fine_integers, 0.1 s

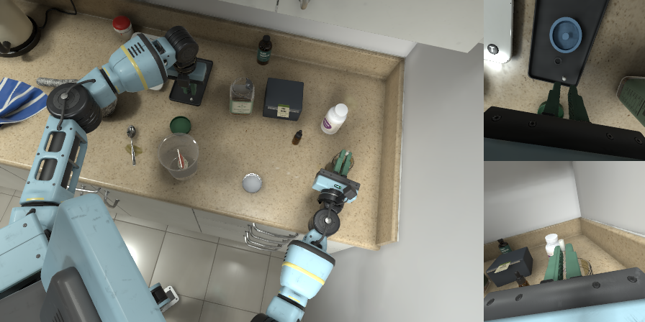R 792 103 138, 83 56 0, 56 -83 -1, 7. L 548 560 67, 1 -1 -100, 72 -69 1, 15. Base. Camera 323 0 962, 24 28 -93, 84 -55 5
79185,10340,13790,-18767,-5670,-18768,673,54753,55985,6678,28787,12269,25,1486,0,0,0

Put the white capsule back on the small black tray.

79108,10441,13772,-18724,-5674,-18772,639,54754,55983,6679,28787,12270,24,1486,13,-12,1
